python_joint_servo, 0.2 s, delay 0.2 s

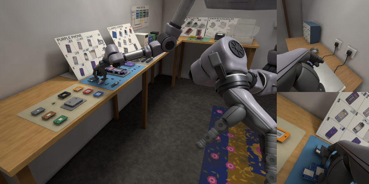R joints 14 11 65 -21 -57 65, 530 -448 15, 5 3 -100, 56 -83 0, 9, tips 15 29 109, 22 64 110, 5 43 74, -11 40 66, -27 38 59. L joints -9 3 116 -46 -91 126, 386 430 206, 60 28 -75, 47 -88 5, 96, tips 15 12 123, 26 -105 124, 5 -106 125, -16 -106 122, -40 -102 103. Torso joints 781. Base. Camera 609 565 457, -28 -83 -48, -95 32 -1
right.servo_j([0.250, 0.198, 1.127, -0.365, -0.988, 1.133])
right.gripper.move(0.009)
right.move_thumb(0.015, 0.029, 0.109)
right.move_index(0.022, 0.064, 0.110)
right.move_middle(0.005, 0.043, 0.074)
right.move_ring(-0.011, 0.040, 0.066)
right.move_little(-0.027, 0.038, 0.059)
left.servo_j([-0.153, 0.059, 2.032, -0.798, -1.592, 2.206])
left.gripper.move(0.096)
left.move_thumb(0.015, 0.012, 0.123)
left.move_index(0.026, -0.105, 0.124)
left.move_middle(0.005, -0.106, 0.125)
left.move_ring(-0.016, -0.106, 0.122)
left.move_little(-0.040, -0.102, 0.103)
torso.move(0.781)
base.move(0.000, 0.000, 0.000)

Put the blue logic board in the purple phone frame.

right.servo_j([0.256, 0.195, 1.087, -0.375, -0.955, 1.146])
right.move_thumb(0.015, 0.030, 0.109)
right.move_index(0.022, 0.063, 0.110)
right.move_middle(0.005, 0.044, 0.074)
right.move_ring(-0.011, 0.040, 0.065)
